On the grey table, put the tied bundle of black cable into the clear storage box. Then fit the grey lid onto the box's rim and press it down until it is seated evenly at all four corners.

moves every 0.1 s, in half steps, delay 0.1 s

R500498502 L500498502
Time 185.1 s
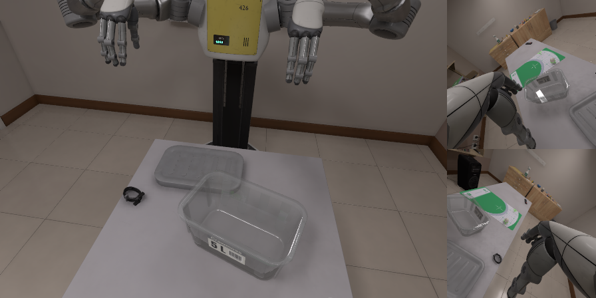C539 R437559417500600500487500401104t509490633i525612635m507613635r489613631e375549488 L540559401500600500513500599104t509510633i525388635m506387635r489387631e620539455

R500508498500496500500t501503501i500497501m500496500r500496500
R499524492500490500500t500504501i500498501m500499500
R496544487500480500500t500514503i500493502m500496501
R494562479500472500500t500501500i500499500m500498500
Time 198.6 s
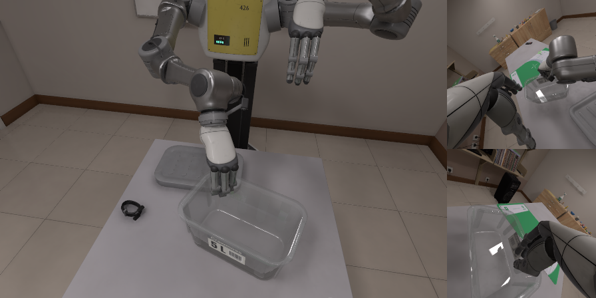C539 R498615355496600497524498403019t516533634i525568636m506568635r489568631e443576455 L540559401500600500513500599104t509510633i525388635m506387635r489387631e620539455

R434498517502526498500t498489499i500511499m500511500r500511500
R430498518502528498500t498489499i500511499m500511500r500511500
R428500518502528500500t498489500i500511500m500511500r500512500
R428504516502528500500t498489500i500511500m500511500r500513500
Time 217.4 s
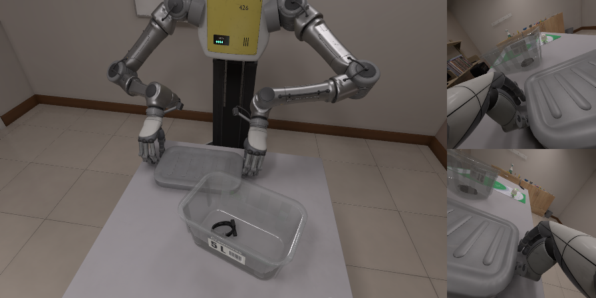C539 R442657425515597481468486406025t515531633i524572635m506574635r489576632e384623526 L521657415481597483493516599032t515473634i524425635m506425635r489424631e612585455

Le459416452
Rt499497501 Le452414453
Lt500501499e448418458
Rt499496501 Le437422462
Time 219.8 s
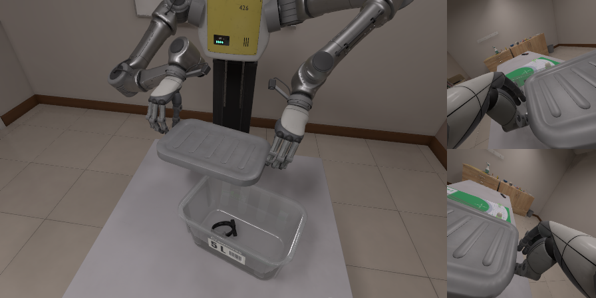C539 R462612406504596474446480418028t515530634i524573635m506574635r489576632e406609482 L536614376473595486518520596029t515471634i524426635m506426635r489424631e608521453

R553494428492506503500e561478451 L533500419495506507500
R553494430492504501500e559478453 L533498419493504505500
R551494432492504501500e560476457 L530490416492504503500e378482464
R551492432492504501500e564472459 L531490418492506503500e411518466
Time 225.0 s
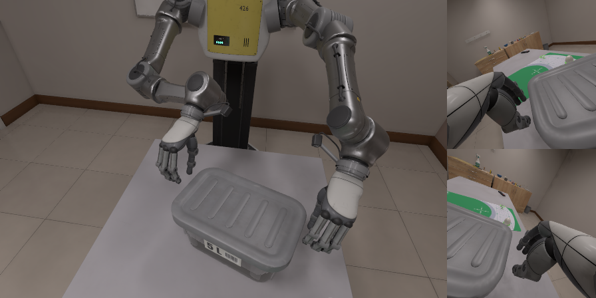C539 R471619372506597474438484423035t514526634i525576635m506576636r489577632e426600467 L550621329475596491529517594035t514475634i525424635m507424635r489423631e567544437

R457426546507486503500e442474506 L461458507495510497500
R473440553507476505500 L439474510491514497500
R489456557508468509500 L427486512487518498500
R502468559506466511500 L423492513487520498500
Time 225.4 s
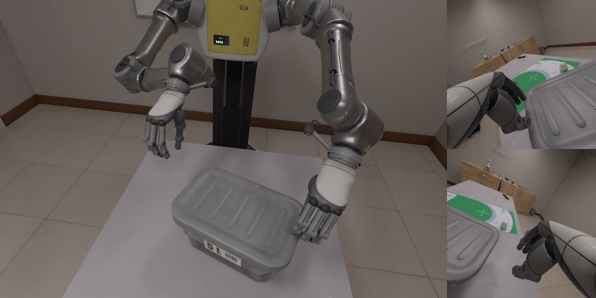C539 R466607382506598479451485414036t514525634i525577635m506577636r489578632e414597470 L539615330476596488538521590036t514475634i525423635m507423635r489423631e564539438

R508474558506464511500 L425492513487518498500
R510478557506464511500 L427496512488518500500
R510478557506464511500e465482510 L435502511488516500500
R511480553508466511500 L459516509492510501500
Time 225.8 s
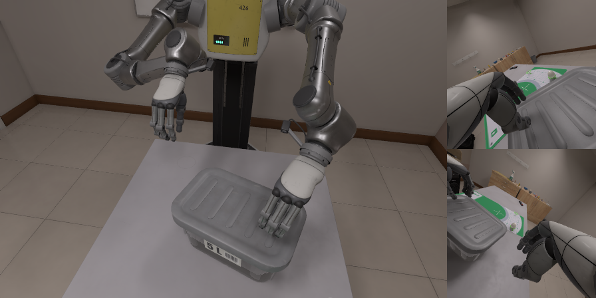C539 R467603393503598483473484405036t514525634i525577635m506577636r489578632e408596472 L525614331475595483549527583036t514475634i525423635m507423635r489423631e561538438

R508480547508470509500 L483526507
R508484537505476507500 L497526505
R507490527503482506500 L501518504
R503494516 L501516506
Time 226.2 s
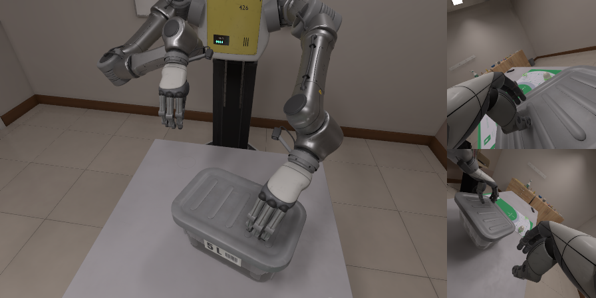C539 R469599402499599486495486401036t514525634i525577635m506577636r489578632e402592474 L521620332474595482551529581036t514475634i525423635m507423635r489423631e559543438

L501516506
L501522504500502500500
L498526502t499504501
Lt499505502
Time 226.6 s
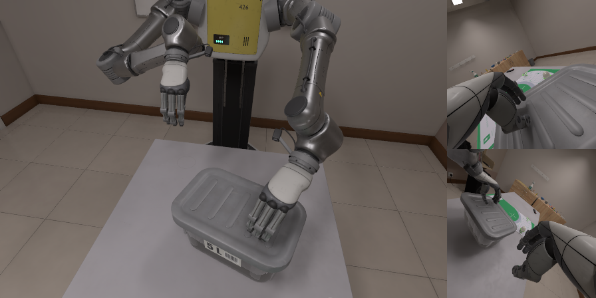C539 R469599403499599487496487401036t514525634i525577635m506577636r489578632e402592474 L522620332474595482551529581033t515472633i525423635m507423635r489423631e559544437

Lt499507502
Lt498509502
Lt498511502
L498512502t498512502
L498500502t498513503
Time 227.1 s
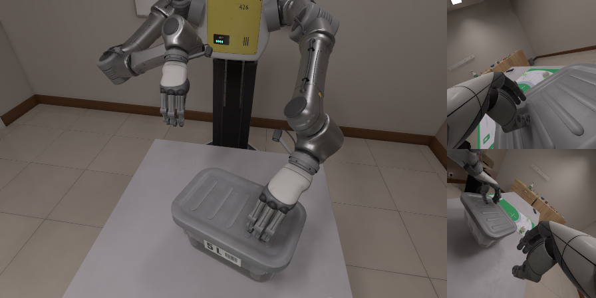C539 R469599403499599487495487401036t514525634i525577635m506577636r489578632e402592474 L522621332474595482551529581030t515469633i525423635m507423635r489423631e559546437

L498486502t497514503
L495474507t498514502
L477470520
L456472530t500499499
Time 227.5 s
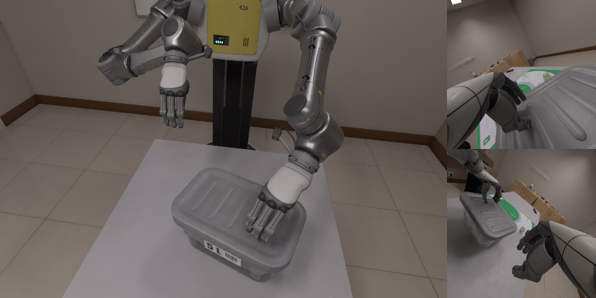C539 R469599402499599487495487401036t514525634i525577635m506577636r489578632e402592474 L520618332474595482551529581044t513483636i525423635m507423635r489423631e559539438

L439482537t501493499
L432492540t501492499
L428498541
L428500541
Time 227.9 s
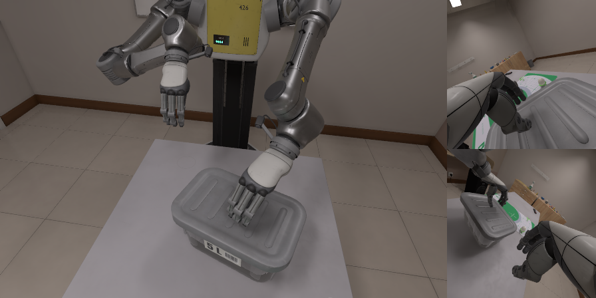C539 R469599402499599487495487401036t514525634i525577635m506577636r489578632e402592474 L508615339474595482551529581038t514477634i525423635m507423635r489423631e554531440

L434500540
L441502536t500499500
L460512525
L480520514500500500500
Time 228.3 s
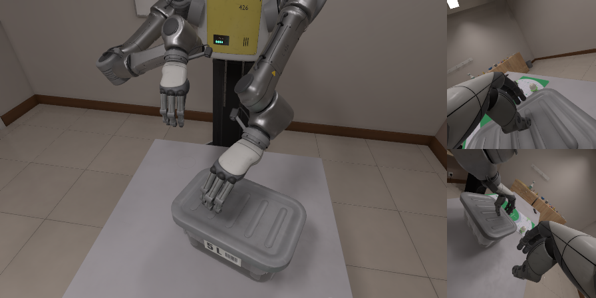C539 R469599402499599487495487401036t514525634i525577635m506577636r489578632e402592474 L494616347474595482551529581037t514476634i525423635m507423635r489423631e548527442

L495524505
L503520504
L505516503
L503516504
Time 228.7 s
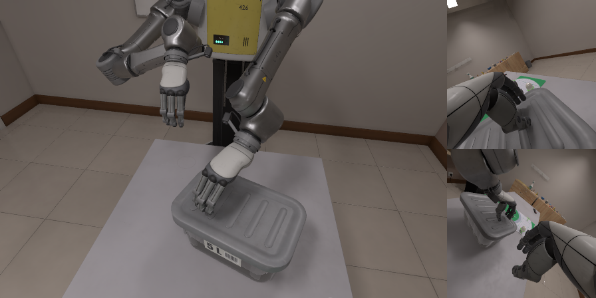C539 R469599402499599487495487401036t514525634i525577635m506577636r489578632e402592474 L492620347474595482551529581036t514475634i525423635m507423635r489423631e547530441

L500522502
L500526500t499504500
L500528500t499505501
Lt499506501
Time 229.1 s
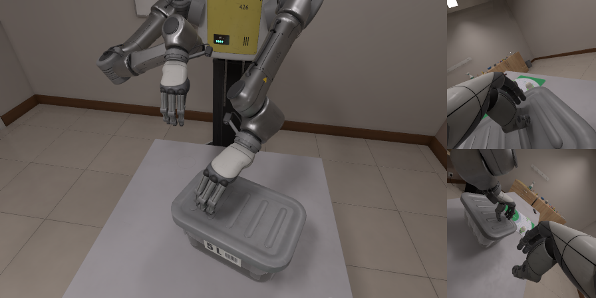C539 R469599403499599487495487401036t514525634i525577635m506577636r489578632e402592474 L493620348474595482551529581032t515471633i525423635m507423635r489423631e547531441

Lt499508502
L498522498t498509502
L498506498t498510502
L498484500t498511503
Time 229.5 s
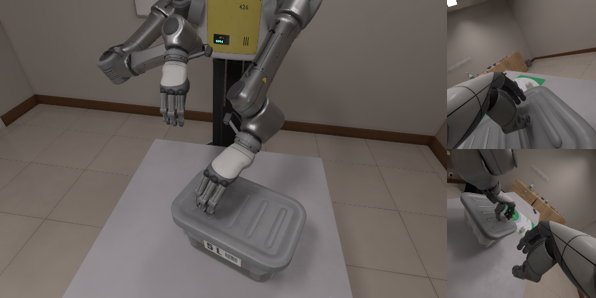C539 R469599403499599487495487401036t514525634i525577635m506577636r489578632e402592474 L493620348474595483551528581032t515471633i525423635m507423635r489423631e546531441

L502458502
L510434509t499507501
L532428523t501497499
L555438535t501494499
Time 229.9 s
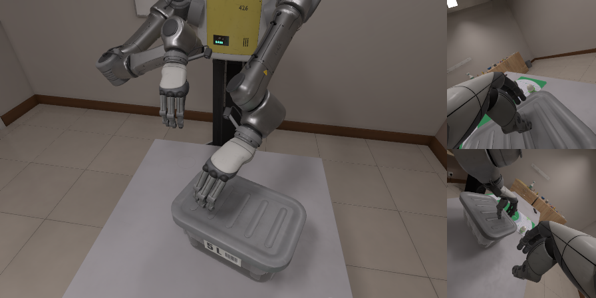C539 R469599402499599487495487401036t514525634i525577635m506577636r489578632e402592474 L493614347474595482551529581043t513482635i525423635m507423635r489423631e547524442

L576462542
L587480548
L594490551
L594490553
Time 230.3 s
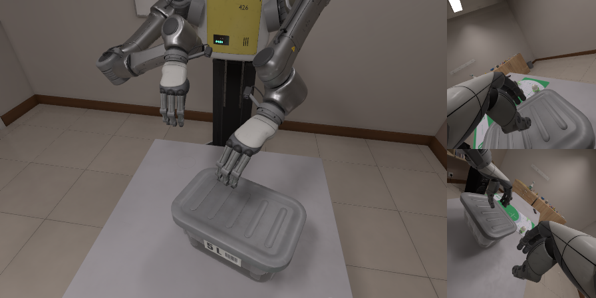C539 R469599402499599487495487401036t514525634i525577635m506577636r489578632e402592474 L509604357474595481551530581037t514476634i525423635m507423635r489423631e571510446

L593490555
L593490555
L595492555
L594492553
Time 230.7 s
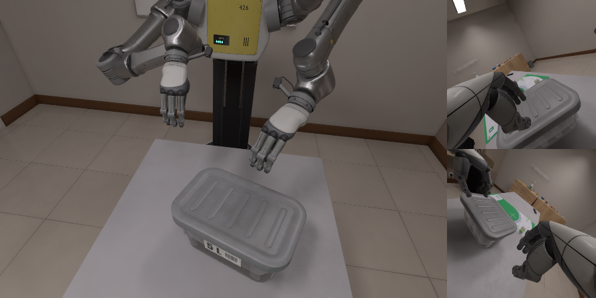C539 R469599402499599487495487401036t514525634i525577635m506577636r489578632e402592474 L529602367474595481551530581037t514476634i525423635m507423635r489423631e593505453

L594492553
L595492555
L595492555
L590492554
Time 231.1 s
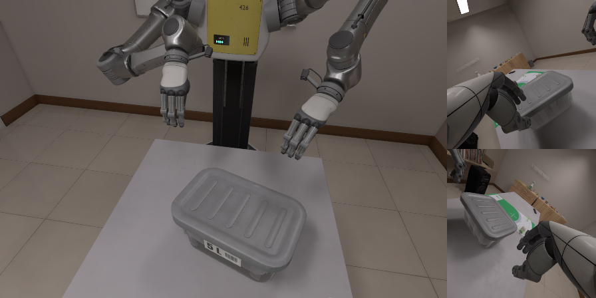C539 R469599402499599487496487401036t514525634i525577635m506577636r489578632e402592474 L548600378474595481551530581037t514476634i525423635m507423635r489423631e611503464

L586492550
L576492544e537488540
L559494535e521490529
L541496524
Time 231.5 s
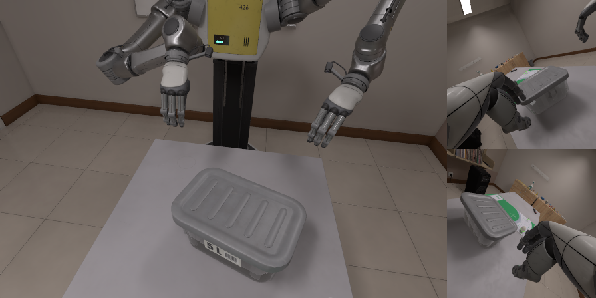C539 R469599402499599487495487401036t514525634i525577635m506577636r489578632e402592474 L565599388474595481551530581037t514476634i525423635m507423635r489423631e622501474

L520498513
hold
hold
hold
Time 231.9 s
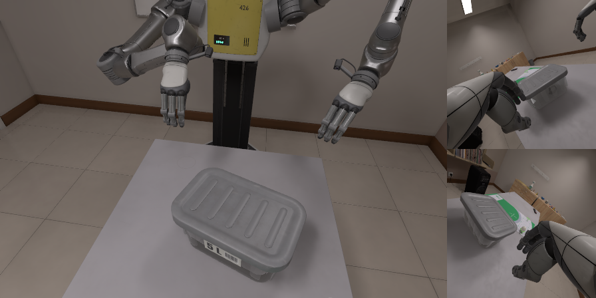C539 R469599402499599487495487401036t514525634i525577635m506577636r489578632e402592474 L569599390474595482551530581037t514476634i525423635m507423635r489423631e623500476

hold
hold
R499498504 L499498504
hold
hold
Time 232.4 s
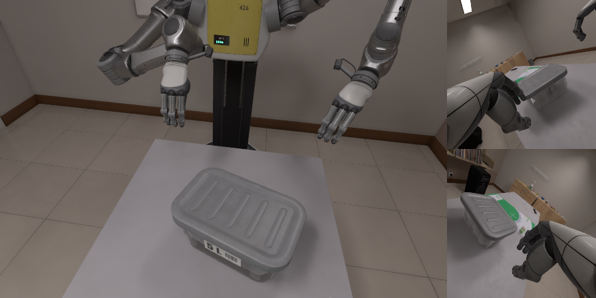C539 R469599403499599487496487401036t514525634i525577635m506577636r489578632e402592474 L569599390474595482551529581037t514476634i525423635m507423635r489423631e623500476

R496498503
hold
hold
hold
hold
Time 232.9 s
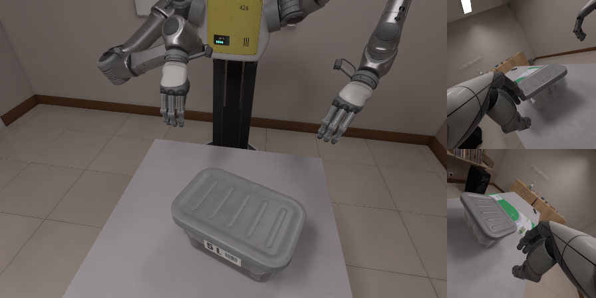C539 R469599403499599487495487401036t514525634i525577635m506577636r489578632e401592474 L569599390474595482551529581037t514476634i525423635m507423635r489423631e623500476

hold
hold
hold
hold
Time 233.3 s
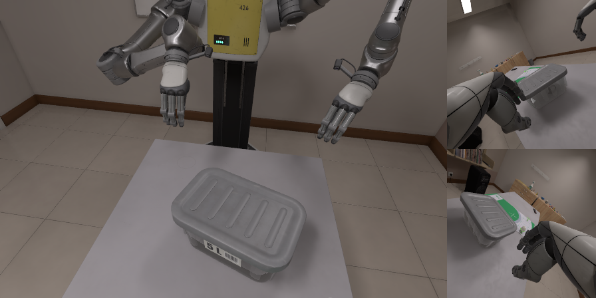C539 R469599403499599487495487401036t514525634i525577635m506577636r489578632e401592474 L569599390474595482551529581037t514476634i525423635m507423635r489423631e623500476

hold
hold
hold
hold
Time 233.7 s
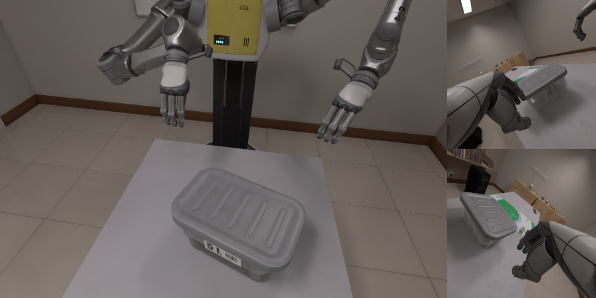C539 R469599403499599487495487401036t514525634i525577635m506577636r489578632e401592474 L569599390474595482551529581037t514476634i525423635m507423635r489423631e623500476

done
